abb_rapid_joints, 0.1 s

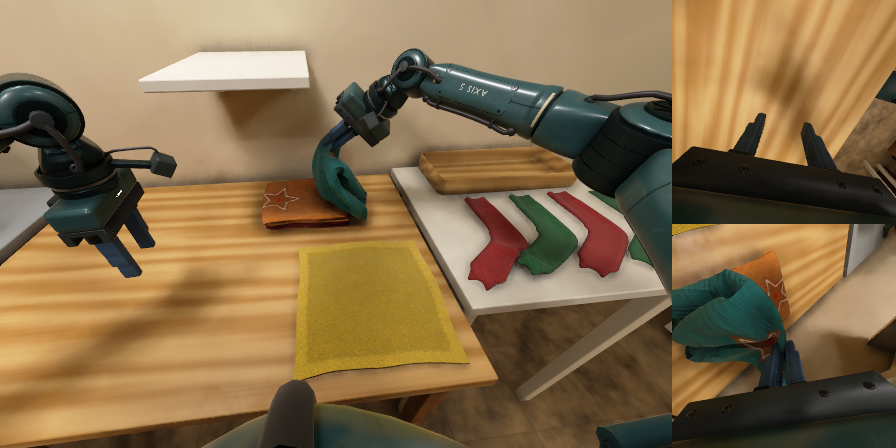R joints 99 30 -92 66 -61 53 -141, 654 -74 961, 36 65 -67, 2 72 70, 7. L joints 115 56 -105 110 -75 91 -34, 423 250 899, 0 1 -100, -100 -7 0, 50. Torso joints 250. Base. Head -8 40. Camera 113 -12 1187, 76 -11 -64, -14 -99 0
T_ROB_R: MoveAbsJ [99.3,30.0,-92.1,65.6,-60.7,53.1,-141.1], vmax, fine, tool0;
T_ROB_R: g_MoveTo 6.7;
T_ROB_L: MoveAbsJ [114.9,55.6,-105.5,109.9,-75.3,90.9,-33.6], vmax, fine, tool0;
T_ROB_L: g_MoveTo 50.2;
Set_torso [249.8];
Set_base [0.0,0.0,0.0];
Set_head [-7.9,40.1];

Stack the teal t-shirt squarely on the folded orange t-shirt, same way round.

T_ROB_R: MoveAbsJ [98.4,28.6,-92.9,66.0,-62.0,51.4,-139.9], vmax, fine, tool0;
T_ROB_R: g_MoveTo 7.3;
Set_base [0.0,0.1,0.0];
Set_head [-7.9,40.2];
